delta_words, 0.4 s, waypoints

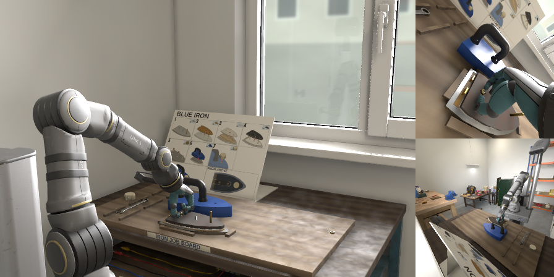R -77 461 1206, -1 100 -2, 65 2 76, 8, tips 14 24 91, 15 54 91, 5 36 62. Base. Camera 498, 0 19 98, 100 1 0

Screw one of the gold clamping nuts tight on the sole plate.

R left 1 up 2 away 1 tipaway 1 ccw 37 open 1t500500499i500500500m500500500 B500500500
